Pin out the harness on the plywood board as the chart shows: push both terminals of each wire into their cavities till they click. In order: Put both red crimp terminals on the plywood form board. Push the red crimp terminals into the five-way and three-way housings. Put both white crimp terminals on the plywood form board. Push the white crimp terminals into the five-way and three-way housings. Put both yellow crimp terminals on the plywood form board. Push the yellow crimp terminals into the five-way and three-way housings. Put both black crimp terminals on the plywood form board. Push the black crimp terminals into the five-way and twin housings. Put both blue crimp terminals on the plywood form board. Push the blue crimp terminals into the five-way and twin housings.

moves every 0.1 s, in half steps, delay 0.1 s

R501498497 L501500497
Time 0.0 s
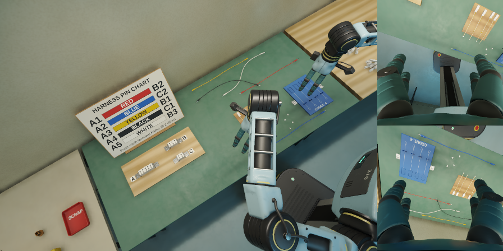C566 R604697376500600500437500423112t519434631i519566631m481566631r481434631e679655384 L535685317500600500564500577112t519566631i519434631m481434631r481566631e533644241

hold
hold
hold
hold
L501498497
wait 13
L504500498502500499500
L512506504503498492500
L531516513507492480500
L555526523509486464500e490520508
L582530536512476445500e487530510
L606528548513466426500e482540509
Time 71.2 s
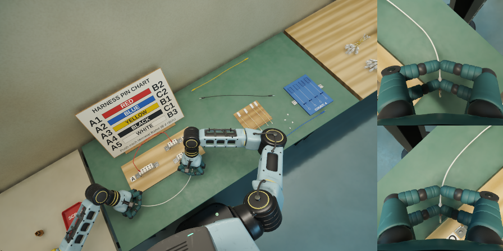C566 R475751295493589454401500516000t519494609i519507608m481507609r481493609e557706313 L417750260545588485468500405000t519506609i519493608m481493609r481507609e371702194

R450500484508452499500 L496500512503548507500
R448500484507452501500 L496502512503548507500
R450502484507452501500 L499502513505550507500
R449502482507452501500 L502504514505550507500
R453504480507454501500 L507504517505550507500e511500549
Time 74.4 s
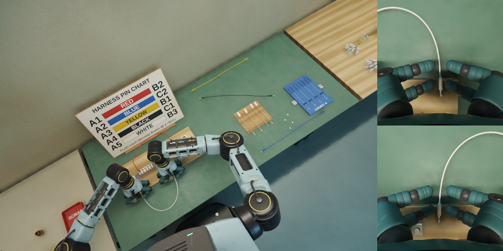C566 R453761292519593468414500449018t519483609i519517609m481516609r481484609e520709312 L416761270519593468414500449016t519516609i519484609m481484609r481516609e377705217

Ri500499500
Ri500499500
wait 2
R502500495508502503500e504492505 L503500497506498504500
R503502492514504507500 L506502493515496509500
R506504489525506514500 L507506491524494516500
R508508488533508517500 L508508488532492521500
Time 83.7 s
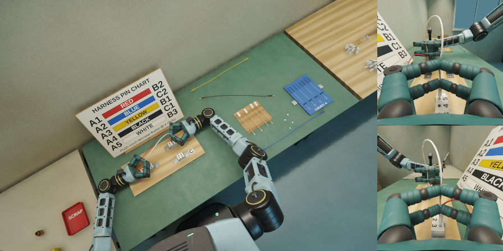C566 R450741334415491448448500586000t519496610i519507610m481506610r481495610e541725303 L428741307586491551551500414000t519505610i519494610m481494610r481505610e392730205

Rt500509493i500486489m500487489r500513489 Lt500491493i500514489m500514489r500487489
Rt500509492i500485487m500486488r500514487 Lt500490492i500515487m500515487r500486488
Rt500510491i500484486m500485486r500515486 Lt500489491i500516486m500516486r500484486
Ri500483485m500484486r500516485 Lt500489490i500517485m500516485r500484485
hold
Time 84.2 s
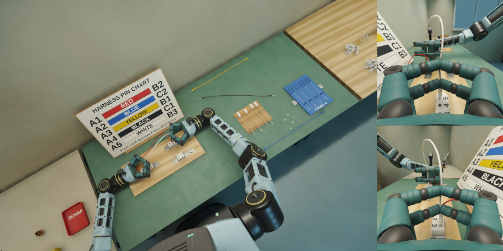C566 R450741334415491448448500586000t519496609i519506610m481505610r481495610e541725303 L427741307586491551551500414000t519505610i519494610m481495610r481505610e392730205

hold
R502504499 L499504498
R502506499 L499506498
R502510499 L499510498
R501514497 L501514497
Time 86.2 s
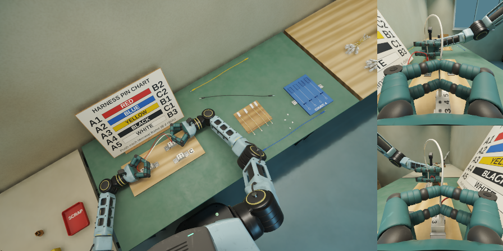C566 R450743334415492448448500586000t519496609i519506610m481505610r481495610e540726303 L427743307586492551551500414000t519505610i519494610m481495610r481505610e392731206

Rt500509492i500485487m500486487r500514487 Lt500493494i500511491m500510491r500490492
Rt500507495i500489492m500490492r500510492 Lt500492494i500512490m500511491r500489491
Ri500488491m500489491r500511491 Lt500491493i500513489m500513489r500488490
Rt500509493i500487489m500487489r500513489 Lt500490492i500515487m500515487r500486488
Rt500510492i500485487m500486488r500514488 Lt500489491i500516486m500516486r500485487
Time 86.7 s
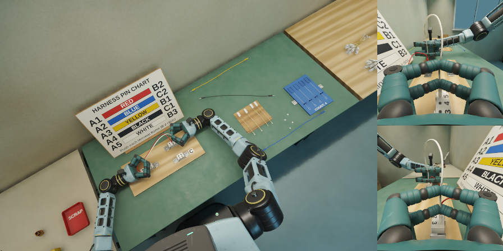C566 R450743334415491449448500586000t519496610i519506610m481505610r481495610e541726303 L427743307586491551551500414000t519505610i519494610m481495610r481505610e392731205

Rt500510491m500486487r500515487 Lt500489490i500517485m500516485r500484486
R501498497t500508492i500487488m500488489r500513489 L501498497t500491492i500514487m500514487r500487488
R501500497t500501496i500495494m500496494r500504494 L501500497t500498496i500506493m500505493r500495494
Rt500494498i500503498m500504498r500495498 Lt500506499i500496498m500496498r500505499
Rt500493500i500506500m500507500r500493500 Lt500507500i500493499m500493499r500508500
R499494498t500493501i500507500m500507500r500493500 L500494500t500507500i500493500m500493499r500508500
R498486501t500496501i500505501m500506500r500495500 L497486503m500495500r500506500
R492478512t500499500i500502500m500502500r500498500 L493480514t500501500i500498500m500498500r500502500
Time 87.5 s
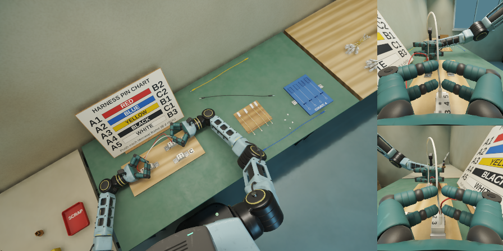C566 R450743334415491448448500586006t519489609i519511609m481511609r481489609e540726303 L427743307586491551551500414006t519512609i519489609m481489609r481511609e392731205

R486476523 L485476528
R479478534m500499500r500501500 L479478539m500501500r500499500e497482545
R475484540 L474482547e499478555
R477490540 L475488545
R479494532t500498500i500502500m500501500r500499500 L478494537t500502500i500499500m500499500r500501500
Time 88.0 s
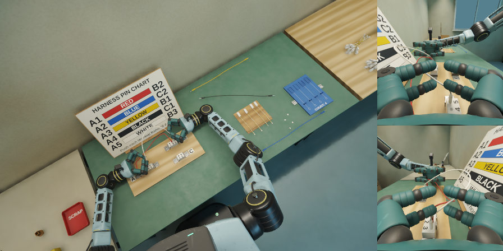C566 R448739339415491448448500585009t519487609i519513609m481513609r481487609e535723306 L425739313586491551551500414009t519513609i519487609m481487609r481513609e392728211

R485496521t500497500i500503500m500503500r500497500 L486496525t500503500i500497500m500497500r500503500
Rt500497500i500503500 Lt500503500
L498498505
hold
R512490504 L488494492
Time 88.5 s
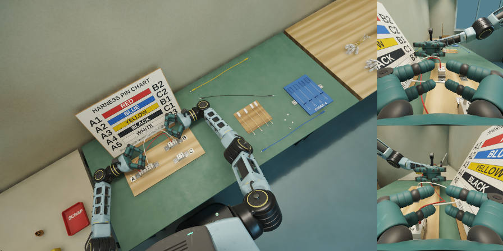C566 R445739344415491448448500585015t519484609i519516609m481516609r481484609e527718309 L421738318586491551551500414015t519516609i519484609m481485609r481516609e392726217

R529482512 L468484481
R546466522502500495500 L445468466497500503500
R554452527506500489500 L427452454493500509500
R556440527511500478500e567472522 L421442450487500521500
R550434523518498469500e571460525 L424434451480500530500
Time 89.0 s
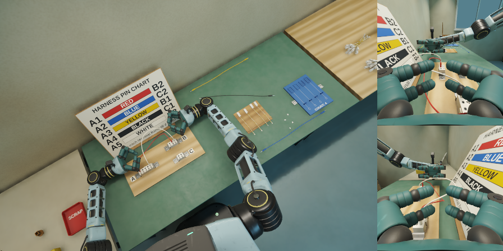C566 R450735347415494448448500586016t519484609i519516609m481516609r481484609e531717310 L415735315586493551551500414015t519516609i519484609m481484609r481516609e389724214

R542430513521498461500e571452525 L435430457476502536500
R535428507522498459500e562446524 L447428461474502541500
R530426501523498456500 L459426467472502542500
R526426494523498456500 L472424473472502542500
R523426486524498453500 L483424479472502542500
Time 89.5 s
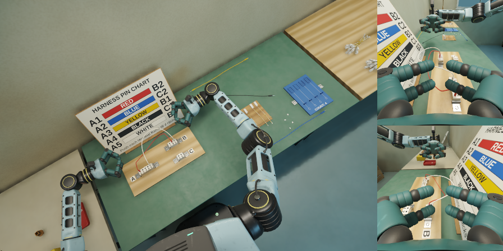C566 R458722351417521448448502585016t519484609i519516609m481516609r481484609e545709314 L402722306584521549551498414015t519516609i519484609m481484609r481516609e377712205

R520426481525498455500t500499500i500501500m500501500r500499500 L496426484472502542500t500501500i500499500m500498500r500501500
R521432476525498455500t500489502i500511502m500511502r500489502 L506432489472502544500t500511502i500489502m500489502r500511502
R521436472523498456500t500477513i500524515m500524515r500476515 L517438493472502544500t500522513i500476515m500476515r500524515e486430534
R521446468522498454500t500472521i500530521m500530521r500470521 L524446496472502544500t500528521i500470522m500470522r500530522e492432544
R521458466522498454500t500480517m500523517 L530456501472502544500t500520517e499436550
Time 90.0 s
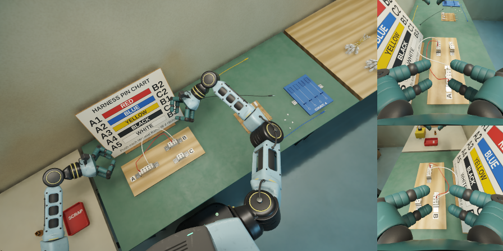C566 R462710347429553453447504585035t519474614i519525614m481525613r481475614e552697318 L401710304575552541550496414035t519526614i519475613m481475613r481525614e371698207

R519476466524498453500i500513509m500513509 L530476501470500543500
R515496468525498455500t500496503 L531496502470500543500t500504503
R512512476522498459500 L524512501475500538500t500502501
R508522484519498466500 L517522500479500532500
R504522490512498476500 L510522498486502523500
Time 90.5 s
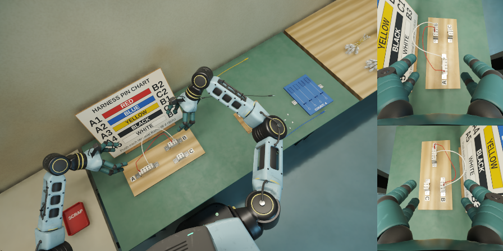C566 R466706342449578463448506585080t519452631i519548631m481548631r481452631e552689319 L406706304557578528551493414079t519548631i519452631m481452631r481548631e372688216

hold
hold
R501502497
hold
hold
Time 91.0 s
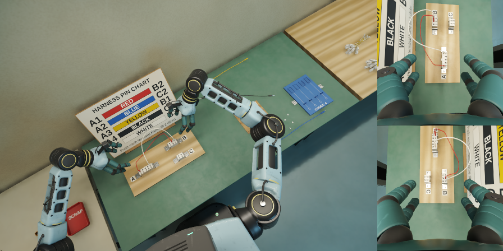C566 R466709341458585467448507585081t519452631i519548631m481548631r481452631e550688320 L407709304549585522551493414080t519548631i519452631m481452631r481548631e373686219

hold
B501496500
B504488500
B506480500
B509472500
B511465500
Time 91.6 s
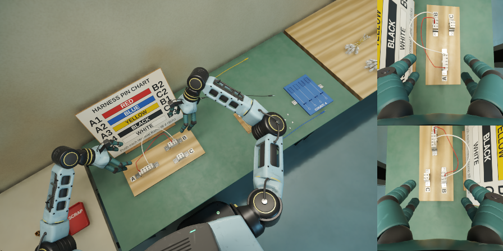C566 R469709344458585467448507585081t519452631i519548631m481548631r481452631e553688323 L409709307549584522551493414080t519548631i519452631m481452631r481548631e376686222

B513458500
B514452500
B516446500
B518441500
B519437500
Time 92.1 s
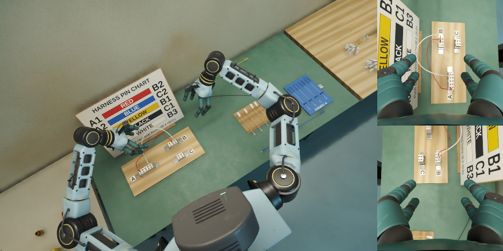C566 R485709362458585467448507585081t519452631i519548631m481548631r481452631e569688341 L426709325549584522551493414080t519548631i519452631m481452631r481548631e392686240

L503500501 B520434499
B521432499
B522431500
B522430500
B521430500
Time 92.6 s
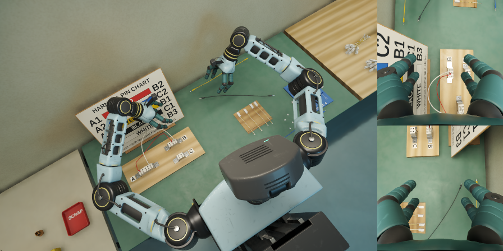C566 R510709390458585467448507585081t519452631i519548631m481548631r481452631e594688368 L451709353549585522551493414080t519548631i519452631m481452631r481548631e416686268

B520432500
B520435500
B519438500
B518442500
B516448500
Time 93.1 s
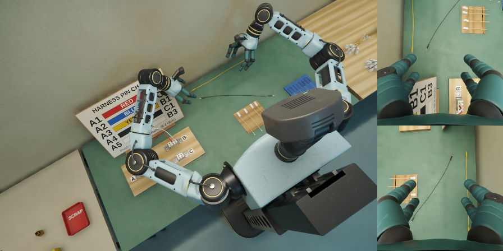C566 R535709417458584467448507585081t519452631i519548631m481548631r481452631e619688396 L476709380548585522551493414080t519548631i519452631m481452631r481548631e441686295

B514454499
B512460499
B510466500
B508474500
B506482500
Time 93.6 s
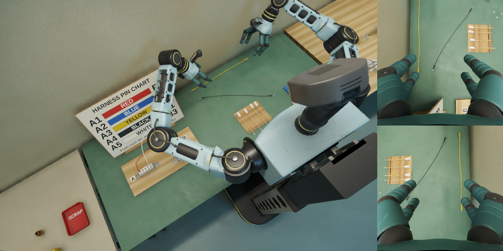C566 R552709436458584467448507585081t519452631i519548631m481548631r481452631e635688414 L492709399549585522551493414080t519548631i519452631m481452631r481548632e457686314

B503490500
hold
hold
hold
hold
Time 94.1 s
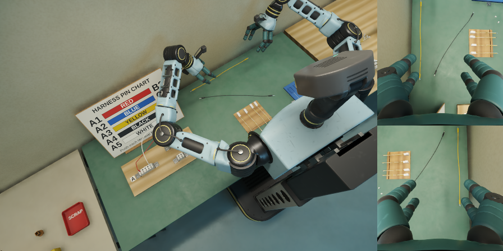C566 R555709440458585467448507585081t519452631i519548631m481548631r481452631e639688418 L495709402549585522551493414080t519548631i519452631m481452631r481548632e461686318

hold
R500518506 L500518506
R501540513 L501540513
R498570522 L499572524
R498594531 L500594532
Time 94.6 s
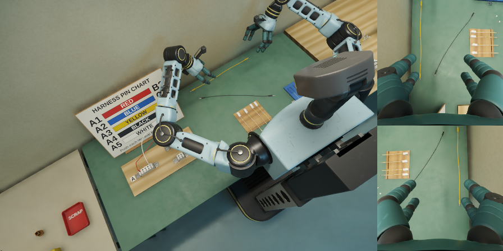C566 R555711440458584467448507585081t519452631i519548631m481548631r481452631e639689418 L495711403549585522551493414080t519548631i519452631m481452631r481548632e461687318

R498610533 L499610535
R498618533 L499616535
R499620529 L499620530
R501618523 L499620524
R500604515502502499500 L500604515e519534514
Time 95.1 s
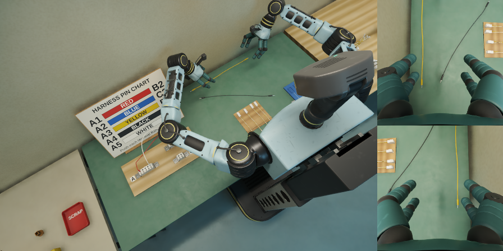C566 R554732447458584467448508585081t519452631i519548631m481548631r481452631e636696417 L495731410549584521551492414080t519548631i519452631m481452631r481548632e465695322

R502582510 L501582508
R502550504 L501552502
hold
hold
hold
